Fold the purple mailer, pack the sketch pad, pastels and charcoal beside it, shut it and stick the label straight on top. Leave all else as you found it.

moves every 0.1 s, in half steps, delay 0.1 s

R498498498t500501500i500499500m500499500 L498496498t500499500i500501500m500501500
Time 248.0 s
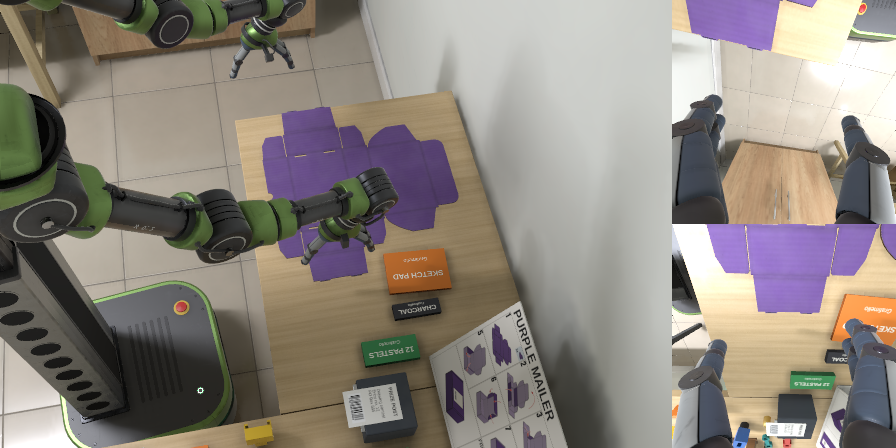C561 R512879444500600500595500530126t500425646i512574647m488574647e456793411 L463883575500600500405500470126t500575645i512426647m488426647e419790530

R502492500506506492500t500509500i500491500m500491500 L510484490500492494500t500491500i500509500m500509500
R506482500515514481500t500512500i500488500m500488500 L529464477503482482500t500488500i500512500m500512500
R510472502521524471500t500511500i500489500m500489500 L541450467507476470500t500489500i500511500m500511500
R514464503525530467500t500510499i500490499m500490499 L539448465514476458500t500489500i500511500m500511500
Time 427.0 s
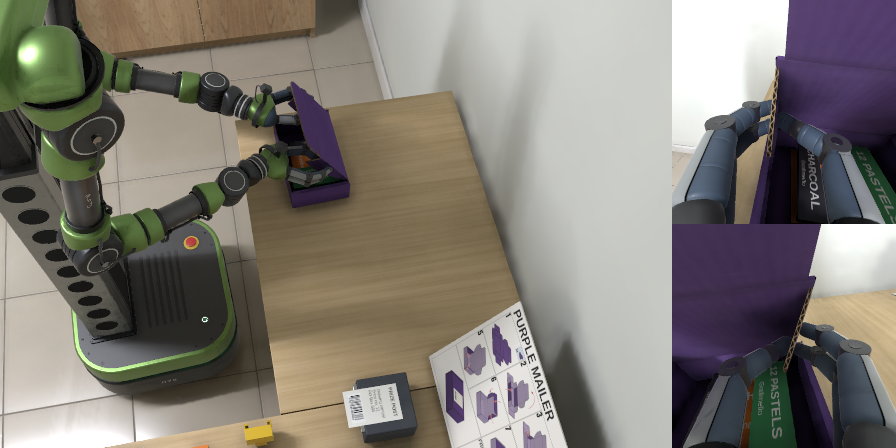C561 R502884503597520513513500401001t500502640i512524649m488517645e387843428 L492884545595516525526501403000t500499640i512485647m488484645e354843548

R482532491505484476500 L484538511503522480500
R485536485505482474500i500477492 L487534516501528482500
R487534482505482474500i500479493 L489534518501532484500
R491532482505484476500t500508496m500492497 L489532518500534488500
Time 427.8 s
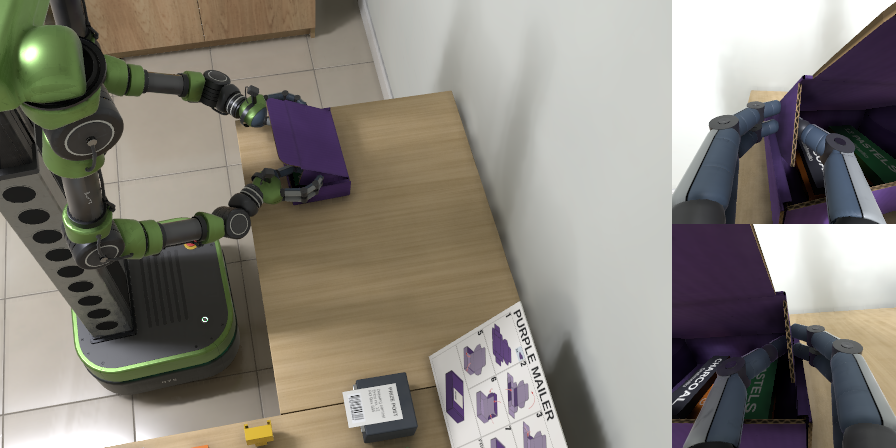C561 R498892500596498528528500404000t500500642i512514647m488515645e388844432 L488891548600498500500500400000t500505643i512489646m488488644e363845544

hold
R502502498
Lt500492496i500506498m500501499
Lt500500501i500501500m500501500
Lt500501500i500499500m500499500
Lt500502500i500497500m500497501
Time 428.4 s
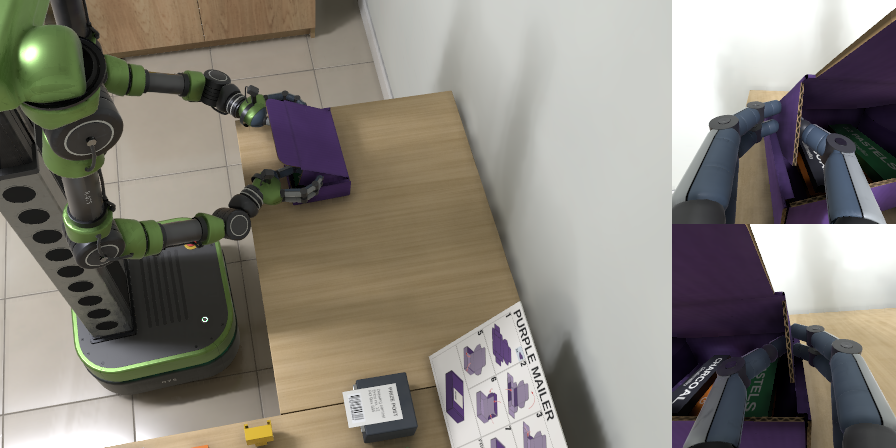C561 R498892500596498528528500404000t500500642i512514647m488515645e388844432 L488891548600498499499500400000t500506643i512489646m488488644e364845544

Rt500512492i500490496 Lt500501499i500496500m500497500
Li500497500m500499500
Lt500500499m500503500
hold
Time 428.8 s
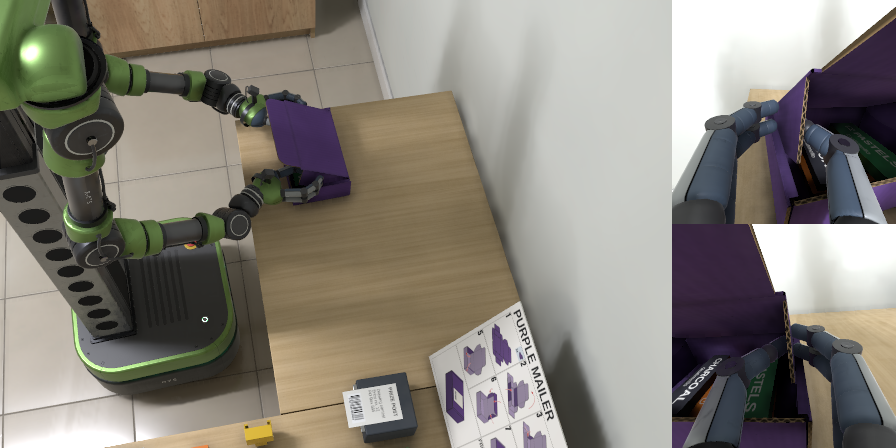C561 R498892500596498528528500404000t500500641i512514647m488515645e388844432 L488892548600498499499500400006t500509644i512486646m488486644e364845544

Lt500499499m500503500
hold
R502498498498500504500 L496500500t500498499
R504492498495500514500 L488500500500498500500
R506484498495500522500 L482500501t500498499
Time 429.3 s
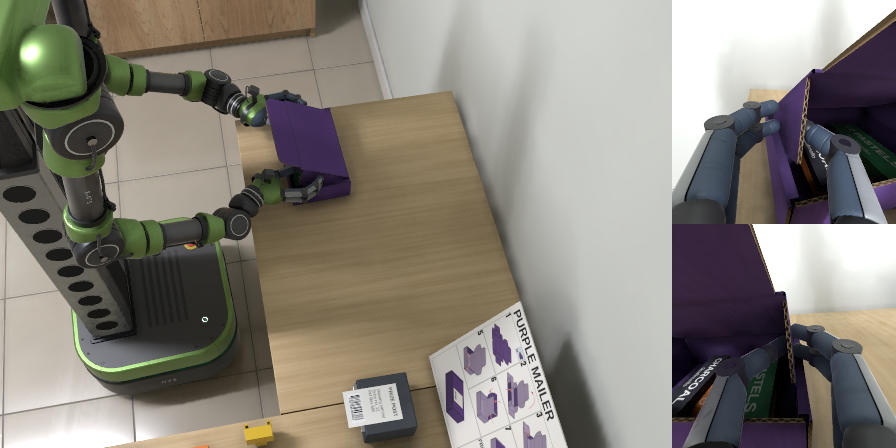C561 R498892500596498528528500404000t500500641i512514647m488515645e387844432 L488892548600498499499500400005t500509643i512486646m488489645e364845544

R506478500495500528500 L478500501500496500500
R506478498495500524500 L478500501
Rt500512493i500491497 Lt500496498
hold
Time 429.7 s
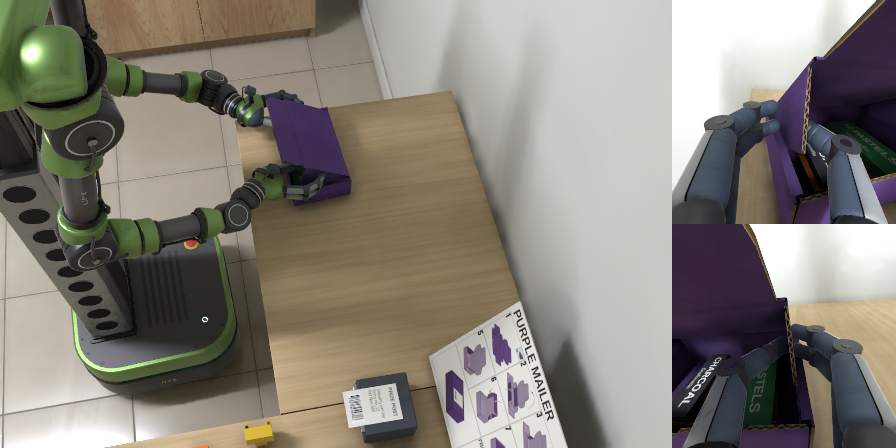C561 R499890500595511528528501404000t500500641i512514647m488515645e384843430 L485892548600498501501500400007t500511644i512486646m488489645e362844543

Lt500494498
Lt500493497
Lt500492497
R500498498 Lt500501500i500504500m500500502
Rt500513492i500493498 Lt500503501i500505500
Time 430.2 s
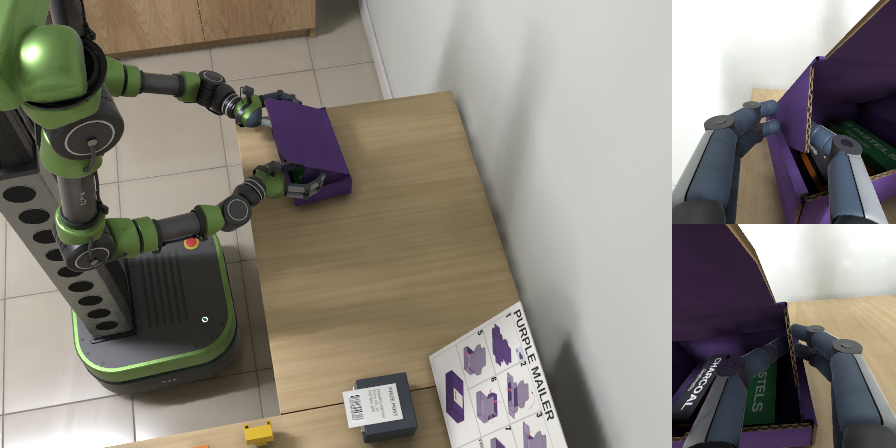C561 R499889500595514528528501404000t500500641i512514647m488516645e383843430 L485892548600498501501500400008t500512644i512486646m488489645e361844543

Lm500501502
Ri500491497 Li500505500m500504501
Lt500501500i500505500m500505500
Li500505500m500506500
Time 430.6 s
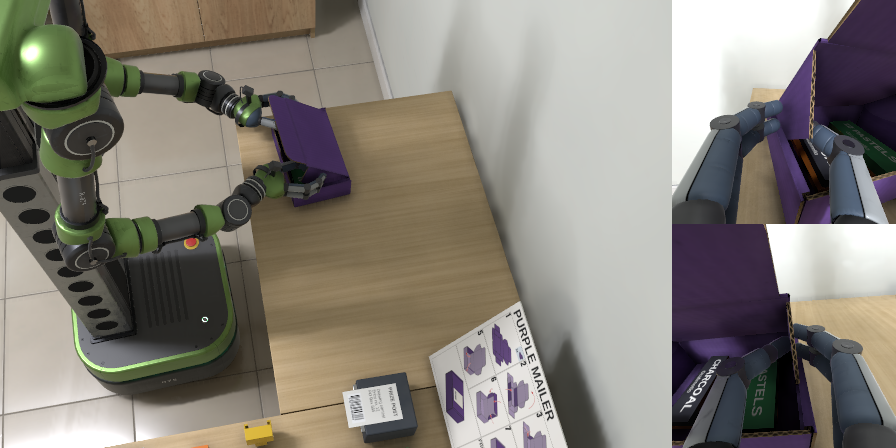C561 R499889500595514528528501404000t500500641i512515647m488516645e383843430 L484892549600498501501500400008t500515645i512490647m488489647e361844543

Lt500498499i500501499m500502499
Lt500491497i500505497m500505497
Lt500484494i500509495m500510495
Lt500481492i500512494m500513494
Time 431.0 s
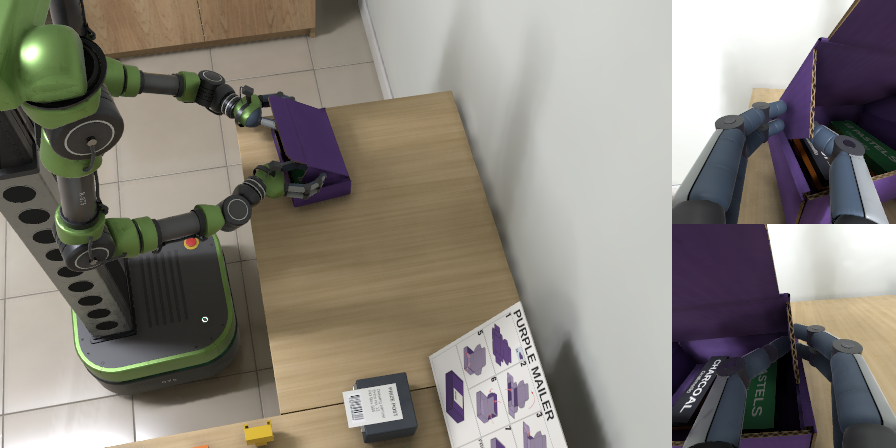C561 R499889500595514528528501404000t500500641i512515647m488516645e383843430 L484892549600498501501500400003t500515645i512495646m488495646e361844543

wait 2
Rt500507496i500495499m500495498 Li500509496
Rt500499500i500499500m500499500
Rt500498500i500501500m500501500
Rt500498500i500503500m500503500
Rt500497500i500504500m500504500
Rt500486502i500508500m500509501
